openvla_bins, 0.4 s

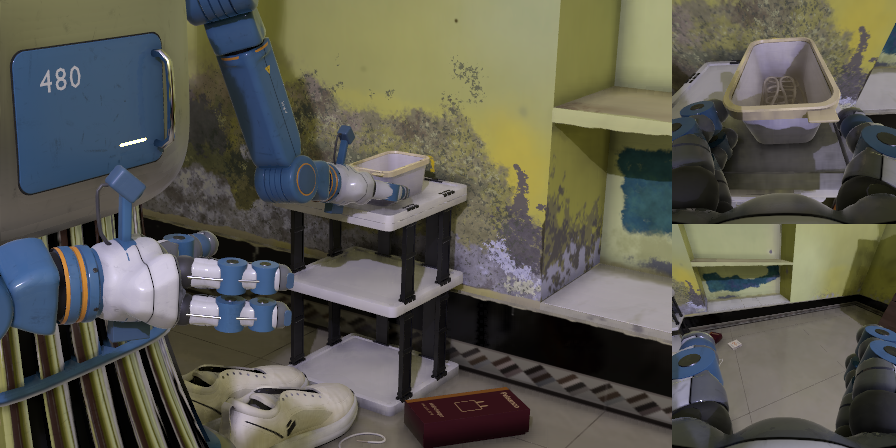R -88 38 923, 87 -7 49, 49 27 -83, 115, tips 0 -72 116, 15 70 117, -15 70 117. L 50 -60 1788, 56 2 83, 81 18 -55, 90, tips 0 57 117, 15 -56 118, -15 -56 118. Camera 844, 1 -96 -29

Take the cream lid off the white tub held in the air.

128 128 128 128 128 128 255 128 128 128 128 128 128 128 128 128 135 127 139 128 128 128 214 128 131 127 128 126 127 128 126 127
